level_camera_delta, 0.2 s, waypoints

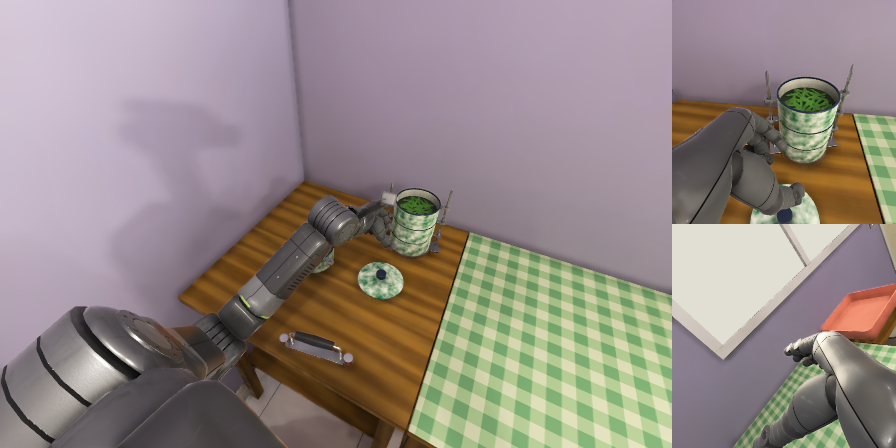R 535 216 -93, 2 26 97, 100 -5 -1, 96, tips 15 -12 123, 21 106 124, 4 106 125, -13 107 122, -28 104 102. L 124 506 517, 59 81 3, -5 7 -100, 28, tips 16 -17 124, 16 -77 125, 6 -44 74, -10 -40 66, -21 -39 59. Base. Head 38 42. Camera 1439, -1 67 74, 100 1 0

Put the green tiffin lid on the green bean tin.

R500500500500500500500 L491551488497497483504t500503500i500497500m500500501r500500500l500500500 B500500500
